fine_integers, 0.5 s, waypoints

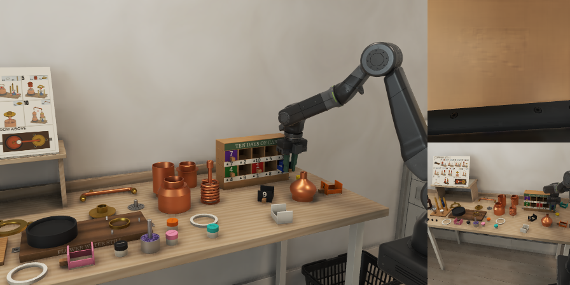R 572 184 66, 11 0 -99, -1 -100 0, 21. Base. Camera -600 1034 506, 89 -40 -23, -41 -91 0
57208,18355,6623,-31367,201,-1728,2072,0,0,0

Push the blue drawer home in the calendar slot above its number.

56899,18265,6905,-30654,83,-6986,2073,-1,-19,2
